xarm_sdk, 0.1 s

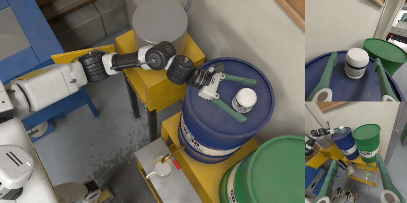R 278 -466 1458, 76 41 -50, 40 -91 -14, 124. L 761 -76 1337, 60 -75 -28, -78 -63 0, 124. Camera 310 -242 2281, 18 32 -93, 86 -52 -2
right.set_servo_cartesian([278.0, -465.7, 1458.3, -164.8, -59.0, 10.6])
right.set_gripper_position(850)
left.set_servo_cartesian([760.5, -75.8, 1337.4, -180.0, -74.0, -51.0])
left.set_gripper_position(850)

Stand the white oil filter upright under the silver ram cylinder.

right.set_servo_cartesian([277.8, -465.6, 1458.4, -164.8, -59.0, 10.6])
left.set_servo_cartesian([759.7, -75.1, 1337.4, -179.9, -74.0, -51.0])
left.set_gripper_position(576)
